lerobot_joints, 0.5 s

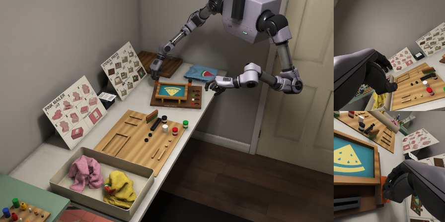R joints -29 50 86 79 -27 -41, 288 -538 99, -1 0 -100, 96 28 -1, 22, tips 15 28 124, 22 65 126, 5 65 125, -12 41 57, -28 39 52. L joints -9 30 136 64 -57 -25, 434 181 411, 34 -41 -84, -54 65 -54, 40, tips 15 -19 124, 23 -74 126, 5 -74 125, -11 -40 66, -27 -38 59. Torso joints 763. Base. Camera 1602 1328 1450, -49 -65 -59, -80 60 1
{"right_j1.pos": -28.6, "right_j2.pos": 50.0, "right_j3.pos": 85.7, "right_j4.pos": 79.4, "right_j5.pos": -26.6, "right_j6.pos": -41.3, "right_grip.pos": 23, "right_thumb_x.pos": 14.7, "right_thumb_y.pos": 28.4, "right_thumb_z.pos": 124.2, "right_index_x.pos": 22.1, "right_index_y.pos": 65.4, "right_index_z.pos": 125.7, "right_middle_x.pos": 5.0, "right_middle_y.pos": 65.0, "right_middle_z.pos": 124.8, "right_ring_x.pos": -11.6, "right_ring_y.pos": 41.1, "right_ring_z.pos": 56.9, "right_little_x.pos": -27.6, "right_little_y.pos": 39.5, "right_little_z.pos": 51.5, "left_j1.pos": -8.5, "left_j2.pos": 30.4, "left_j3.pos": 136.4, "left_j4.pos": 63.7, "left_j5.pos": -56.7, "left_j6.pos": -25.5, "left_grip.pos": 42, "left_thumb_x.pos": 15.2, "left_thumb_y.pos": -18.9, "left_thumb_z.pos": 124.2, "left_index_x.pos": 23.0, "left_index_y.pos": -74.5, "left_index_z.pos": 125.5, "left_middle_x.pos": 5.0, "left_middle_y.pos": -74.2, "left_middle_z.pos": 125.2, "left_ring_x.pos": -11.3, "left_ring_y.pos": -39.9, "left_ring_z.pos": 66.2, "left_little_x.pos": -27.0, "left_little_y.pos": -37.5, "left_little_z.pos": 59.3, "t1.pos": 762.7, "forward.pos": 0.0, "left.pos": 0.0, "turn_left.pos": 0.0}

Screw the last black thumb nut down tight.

{"right_j1.pos": -31.2, "right_j2.pos": 38.1, "right_j3.pos": 88.0, "right_j4.pos": 11.8, "right_j5.pos": -24.0, "right_j6.pos": 39.5, "right_grip.pos": 7, "right_thumb_x.pos": 15.9, "right_thumb_y.pos": 41.7, "right_thumb_z.pos": 120.8, "right_index_x.pos": 21.1, "right_index_y.pos": 58.1, "right_index_z.pos": 123.7, "right_middle_x.pos": 5.0, "right_middle_y.pos": 58.8, "right_middle_z.pos": 122.7, "right_ring_x.pos": -11.6, "right_ring_y.pos": 42.2, "right_ring_z.pos": 56.1, "right_little_x.pos": -27.4, "right_little_y.pos": 39.7, "right_little_z.pos": 51.1, "left_j1.pos": -8.6, "left_j2.pos": 30.4, "left_j3.pos": 136.4, "left_j4.pos": 63.6, "left_j5.pos": -56.7, "left_j6.pos": -25.4, "left_grip.pos": 42, "left_thumb_x.pos": 15.2, "left_thumb_y.pos": -19.7, "left_thumb_z.pos": 124.5, "left_index_x.pos": 23.4, "left_index_y.pos": -73.8, "left_index_z.pos": 125.6, "left_middle_x.pos": 5.0, "left_middle_y.pos": -74.0, "left_middle_z.pos": 125.2, "left_ring_x.pos": -11.5, "left_ring_y.pos": -40.2, "left_ring_z.pos": 66.0, "left_little_x.pos": -27.3, "left_little_y.pos": -37.7, "left_little_z.pos": 59.0, "t1.pos": 762.7, "forward.pos": -0.1, "left.pos": 0.0, "turn_left.pos": 0.0}
